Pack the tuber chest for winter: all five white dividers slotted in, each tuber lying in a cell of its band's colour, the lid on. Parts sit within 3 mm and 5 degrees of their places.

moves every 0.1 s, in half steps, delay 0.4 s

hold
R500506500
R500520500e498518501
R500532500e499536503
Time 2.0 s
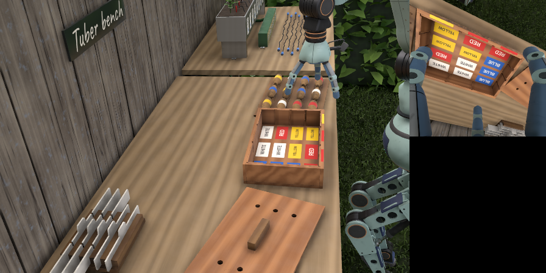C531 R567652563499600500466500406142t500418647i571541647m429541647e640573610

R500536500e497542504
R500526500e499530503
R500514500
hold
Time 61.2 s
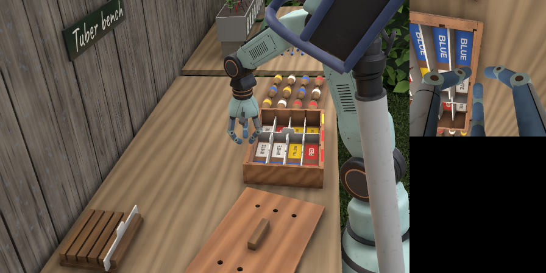C531 R508685546501600505417498555024t500480647i517510646m483510646e561581488

R402502418498486501500
R404502419497486499500
R403502417496486500500
R402502418496488502500
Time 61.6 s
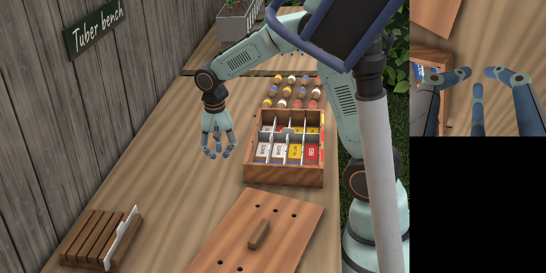C531 R490685529501600504412499547024t500480647i517510646m483510646e556582488

R402500418498488501500
R403500417498486501500
R403502417496486502500
R402502418496488502500
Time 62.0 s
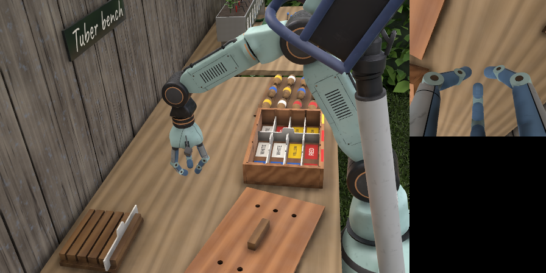C531 R466685509501600502407500537024t500480647i517510646m483510646e541589487

R402502418499488503500
R408508422499492503500
R421512431498496501500
R447520454
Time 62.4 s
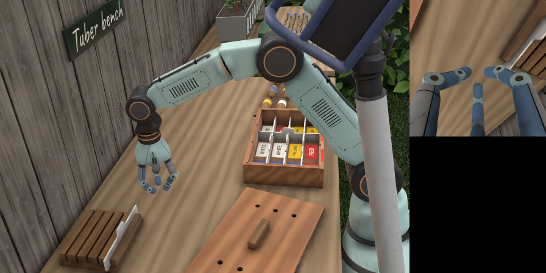C531 R447685493501600502404501529024t500480647i517510646m483510646e530596484

R474524477
R490516494
hold
hold
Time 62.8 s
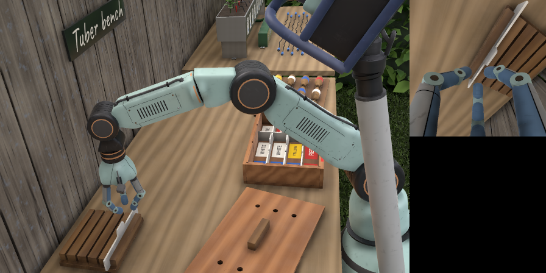C531 R426687474501600501403501522024t500480647i517510646m483510646e511614476

hold
R500510500
R498522501499500503500
R496534502
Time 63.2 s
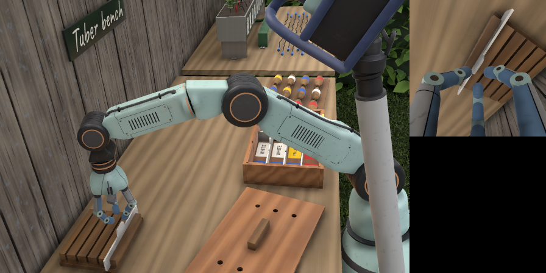C531 R424690472501600501403501522024t500480647i517510646m483510646e510616476

R498538501
R497532499
R500522500
R500510500
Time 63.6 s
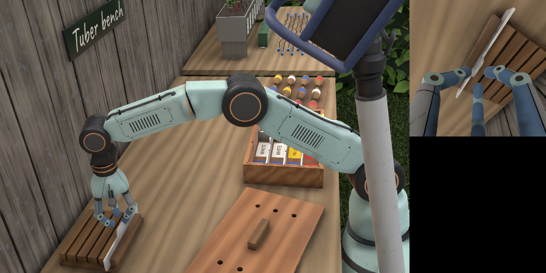C531 R424693473500600500403500522024t500480647i517510646m483510646e510616476

hold
hold
R500500500t500505500i496498500m504497500
hold
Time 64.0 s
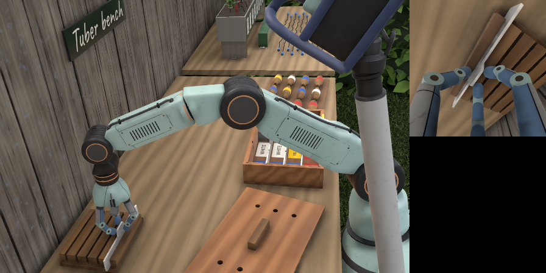C531 R423700473500600500403500522024t500480647i517510646m483510646e509617476

Rt500505500i496497500
Rt500505500i496497500m504498500
Rt500505500i496497500m504498500
Rt500505500i496498500m504498500
Rt500501500i495497500m504497500
